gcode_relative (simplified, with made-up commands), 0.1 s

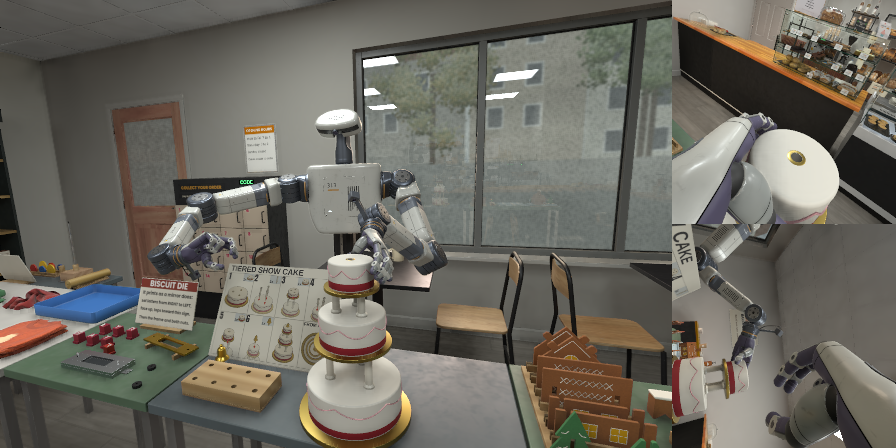R 579 -303 350, 63 75 -23, -49 60 63, 29, tips 15 25 124, 24 68 125, 7 69 125, -10 40 66, -22 39 60. L 699 41 352, 56 -60 -57, -77 -63 -9, 96, tips 15 28 114, 21 -121 114, 4 -122 115, -12 -123 111, -28 -118 91. Base. Camera 1469 69 588, -98 -8 -16, -7 100 -4

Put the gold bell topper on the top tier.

T1 G91 G1 X0.0 Y0.0 Z0.0 A0.0 B0.0 C0.0 S29.3
T2 G91 G1 X-5.4 Y6.0 Z4.9
